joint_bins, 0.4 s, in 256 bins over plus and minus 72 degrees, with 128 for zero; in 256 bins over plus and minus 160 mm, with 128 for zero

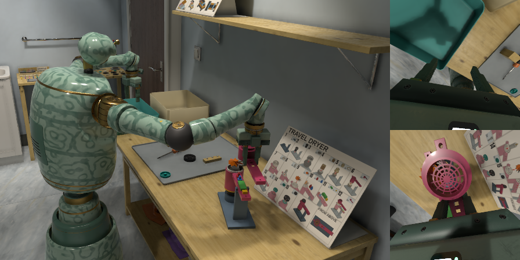R joints 90 79 -65 75 132 -131 -16, 446 -597 206, 0 0 -100, 85 -52 0, 32. L joints 107 64 -86 116 139 -121 105, 440 301 210, 0 0 -100, 19 -98 0, 80. Torso joints 273. Base. Camera -426 -1387 792, 57 73 -38, 80 -60 3

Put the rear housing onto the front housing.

122 141 126 150 129 139 131 51 128 128 128 128 128 128 128 186 128 128 128 128
